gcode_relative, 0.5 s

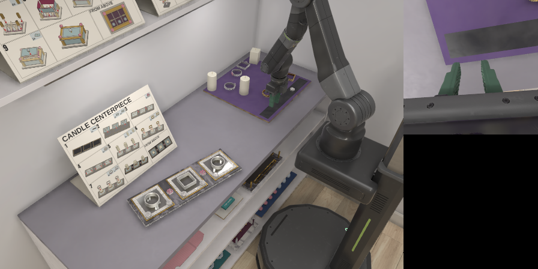R 426 -148 81, 0 0 -100, -7 -100 0, 31. Base. Camera -157 1075 1107, 47 -56 -68, -77 -64 -1

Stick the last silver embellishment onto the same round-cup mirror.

G91 G1 X10.2 Y-116.0 Z-3.3 A0.2 B0.0 C2.3 S31.0
